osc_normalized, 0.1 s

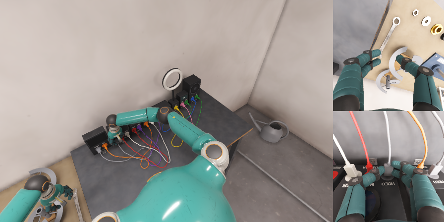R 611 53 54, 19 10 -98, -11 99 8, 13, tips 0 -16 144, 12 14 146, -12 14 146. L 373 399 143, 11 5 -99, -43 90 0, 33, tips 0 26 145, 12 -25 146, -12 -25 146. Base. Camera -142 102 994, 60 -35 -72, -56 -83 -6

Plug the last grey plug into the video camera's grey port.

[0.012, -0.002, 0.000, 0.000, 0.000, 0.000, 1.00, 0.000, 0.000, 0.000, 0.000, 0.000, 0.000, 0.000, 0.000, 0.000, 0.000, 0.000, 0.000, 0.000, 0.000, 0.000, 0.48, 0.000, 0.000, 0.000, 0.000, 0.000, 0.000, 0.000, 0.000, 0.000, 0.000, 0.000, 0.000]
